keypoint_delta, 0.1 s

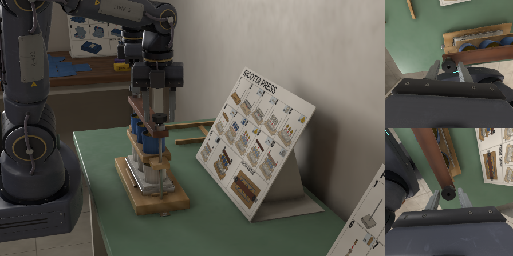R -76 409 1284, 0 100 0, 100 0 -1, 45. L -155 409 1553, 0 100 0, 5 0 -100, 45. Base. Camera 645, 0 32 95, 100 0 0

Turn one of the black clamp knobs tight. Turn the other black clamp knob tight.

R500500501508499467493500529 L500500500531499508469499489 B500500500
